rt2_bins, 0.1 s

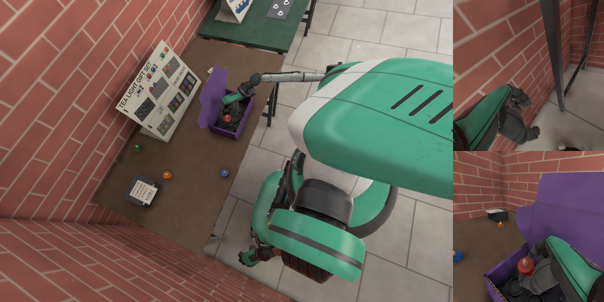R 459 -199 910, -1 58 -82, 92 33 22, 20, tips 15 23 124, 15 69 125, 7 45 62, -10 42 56, -22 42 51. L 165 334 538, 21 -14 -97, -51 -86 1, 46, tips 15 -16 125, 21 -77 125, 4 -77 125, -12 -78 122, -27 -79 109. Base. Camera 133 234 1784, 27 -29 -92, -90 -40 -14

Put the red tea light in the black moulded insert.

0 129 128 128 132 133 115 244 128 128 128 128 128 128 128 128 128 128 128 128 128 128 128 128 128 128 128 128 128 132 128 128 128 128 128 128 128 128 128 128 128 128 128 128 128 128 128 128
